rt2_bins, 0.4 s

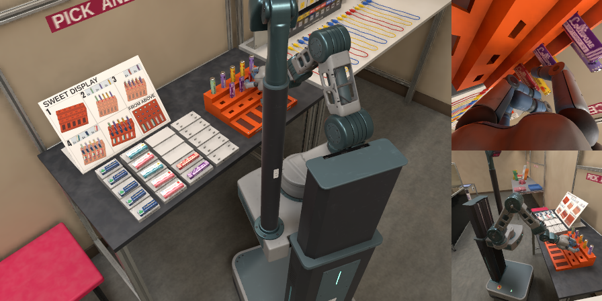R 637 -54 951, 85 24 -47, 43 22 88, 0, tips 0 23 127, 24 0 158, 0 -18 94, -24 0 158. Base. Camera -615 425 1875, 68 -18 -71, -31 -95 -6

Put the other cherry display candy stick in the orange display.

0 98 141 136 139 154 110 255 128 128 128 128 128 128 128 128 128 128 128 128 128 128 128
